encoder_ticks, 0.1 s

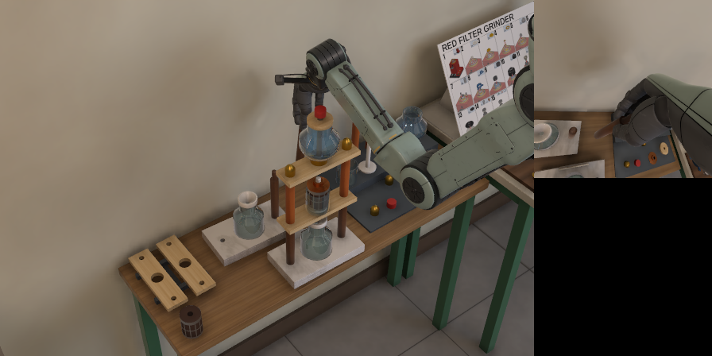R joints 7 27 91 -13 -90 33, 707 -95 321, -4 14 -99, 75 -65 -12, 12, tips 20 39 149, 31 69 150, 8 71 150, -13 51 67. Torso joints 770. Base. Camera -292 994 1509, 53 -51 -68, -71 -71 -2
2123,2350,3083,1896,1021,2424,12,20,39,149,31,69,150,8,71,150,-13,51,67,770,0,0,2048

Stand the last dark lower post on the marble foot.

2078,2344,3118,1917,991,2402,0,21,56,144,29,61,147,7,62,146,-13,50,68,770,0,0,2048
